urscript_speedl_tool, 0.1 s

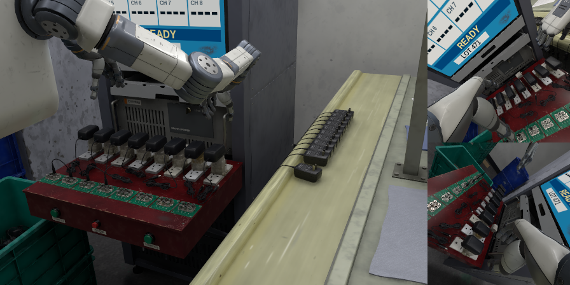R -5 422 1148, 11 97 23, -86 -2 50, 52, tips 15 13 124, 21 80 125, 4 80 125, -12 81 122, -27 83 109. L -311 324 1139, 0 100 0, -43 0 -90, 96, tips 15 12 123, 21 -106 124, 4 -106 125, -13 -107 122, -28 -104 102. Camera 1287, -2 40 92, 100 5 0

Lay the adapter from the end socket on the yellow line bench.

speedl(in_tool([-0.005, 0.028, 0.051, -0.01, 0.02, -0.12]), a=5) # right
rq_move(115) # right
set_thumb([0.000, 0.000, 0.000]) # right
set_index([0.000, 0.000, 0.000]) # right
set_middle([0.000, 0.000, 0.000]) # right
set_ring([0.000, 0.000, 0.000]) # right
set_little([0.000, 0.000, 0.000]) # right
speedl(in_tool([0.000, 0.000, 0.000, 0.00, 0.00, 0.00]), a=5) # left
rq_move(0) # left
set_thumb([0.000, 0.000, 0.000]) # left
set_index([0.000, 0.000, 0.000]) # left
set_middle([0.000, 0.000, 0.000]) # left
set_ring([0.000, 0.000, 0.000]) # left
set_little([0.000, 0.000, 0.000]) # left
